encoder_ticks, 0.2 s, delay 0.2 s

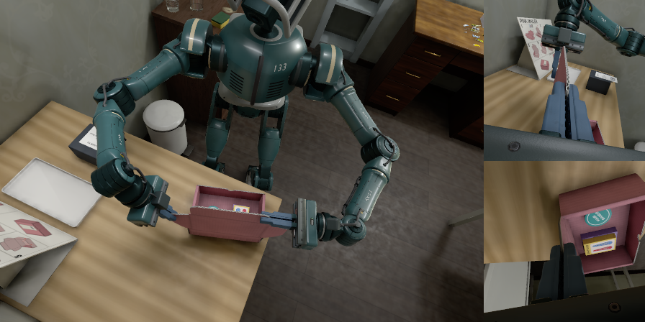R joints 87 33 -68 64 -78 93 -57, 582 -164 971, 1 44 -90, -100 0 -1, 2. L joints 77 39 -73 70 -15 60 95, 572 71 1048, 2 -100 0, -100 -2 -1, 2. Torso joints 301. Base. Camera 770 -29 1632, -51 3 -86, -13 98 12
3043,2421,1271,2781,1155,3106,1403,2,2928,2491,1217,2848,1875,2728,3128,2,301,0,0,2048

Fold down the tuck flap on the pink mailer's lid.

3044,2419,1271,2775,1154,3107,1399,4,2889,2501,1265,2884,1838,2726,2948,4,301,0,0,2048
